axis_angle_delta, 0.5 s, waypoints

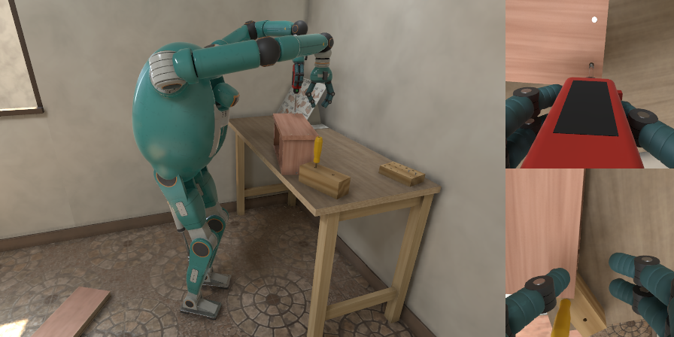R 516 117 1045, 2 1 -100, 93 37 2, 30, tips 0 -24 146, 12 23 147, -12 23 147. L 407 347 1093, 1 -4 -100, -24 97 -4, 35, tips 0 25 144, 12 -27 146, -12 -26 146. Base. Camera 482 -1200 1325, -17 90 -41, 98 19 1

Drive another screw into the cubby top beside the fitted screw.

right position: 0.0 0.0 0.0; gripper: 3.1; thumb: 0.0 -0.1 0.0; index: 0.0 0.1 -0.1; middle: 0.0 0.1 -0.1
left position: -0.1 0.0 -1.5; rotation: 0.80 0.36 -0.47 0.1; gripper: 2.0; thumb: 0.0 -4.4 -2.7; index: 0.0 3.9 -1.7; middle: 0.0 3.9 -1.7
base: 0.0 0.0 0.0
